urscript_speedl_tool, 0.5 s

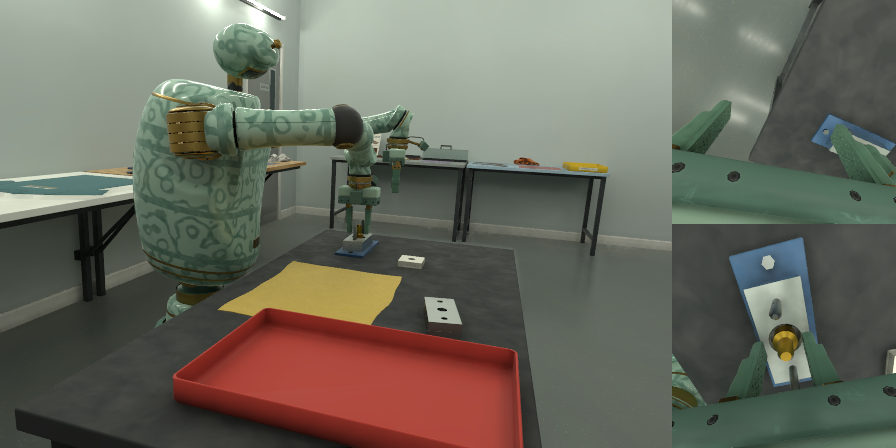R 75 288 1357, 2 100 -1, 95 -2 -30, 40. L 195 185 1540, 0 100 0, -10 0 -99, 110. Base. Camera 347, 1 20 98, 100 -4 0

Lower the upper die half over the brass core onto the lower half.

speedl(in_tool([-0.052, 0.032, -0.079, 0.00, 0.00, -0.02]), a=5) # right
rq_move(154) # right
speedl(in_tool([0.000, 0.000, 0.000, 0.00, 0.00, 0.00]), a=5) # left
rq_move(0) # left
set_base([0.000, 0.000, 0.000])
